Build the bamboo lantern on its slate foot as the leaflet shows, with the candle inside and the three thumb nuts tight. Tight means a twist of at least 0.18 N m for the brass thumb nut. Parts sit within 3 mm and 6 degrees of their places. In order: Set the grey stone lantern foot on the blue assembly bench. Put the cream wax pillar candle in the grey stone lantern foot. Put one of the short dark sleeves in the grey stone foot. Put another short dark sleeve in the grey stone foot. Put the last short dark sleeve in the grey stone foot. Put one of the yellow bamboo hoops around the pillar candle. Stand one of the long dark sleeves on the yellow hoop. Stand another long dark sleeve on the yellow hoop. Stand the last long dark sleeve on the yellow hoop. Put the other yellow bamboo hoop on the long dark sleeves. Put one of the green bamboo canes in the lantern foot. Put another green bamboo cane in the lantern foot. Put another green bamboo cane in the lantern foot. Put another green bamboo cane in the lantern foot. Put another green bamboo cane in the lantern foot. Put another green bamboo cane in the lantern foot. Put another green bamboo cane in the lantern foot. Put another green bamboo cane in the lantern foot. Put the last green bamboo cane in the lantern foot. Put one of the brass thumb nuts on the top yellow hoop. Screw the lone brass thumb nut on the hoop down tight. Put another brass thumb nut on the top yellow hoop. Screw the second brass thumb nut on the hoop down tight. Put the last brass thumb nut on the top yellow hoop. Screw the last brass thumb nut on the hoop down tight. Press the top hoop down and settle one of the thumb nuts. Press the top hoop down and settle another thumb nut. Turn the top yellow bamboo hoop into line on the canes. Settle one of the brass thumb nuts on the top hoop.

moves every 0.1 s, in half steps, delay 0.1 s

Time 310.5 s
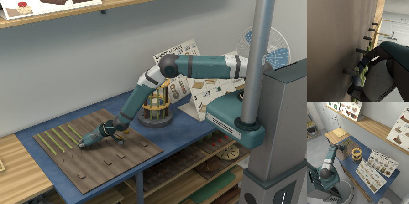C529 R413722562448560561424500435000t518535605i520556607m506543571e514618544

Rt502516491m500500497
Rm500500497
hold
Rm500500497
R498498500498500498500
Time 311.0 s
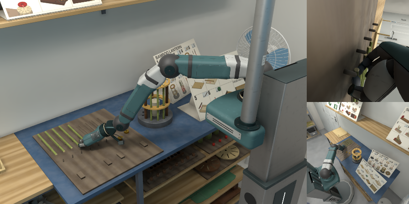C529 R413722562448560561424500435000t518535606i519555608m506543567e514618544

R498488500496502496500
R494478496492504494500t502515491i503487491m500501498
R492468494488506493500t501511494i502490494m500501498
R490460490485508489500t500507496i501494496m500501498
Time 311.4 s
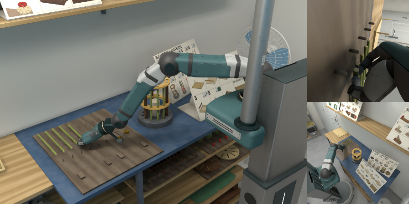C529 R412720561452565559422500437000t518535606i519555608m506544564e514615544

R487456489481510485500m500501499
R485452487477512483500t501508495i502493496
R483446483475516483500t501507496
R481444481473518483500i501493497
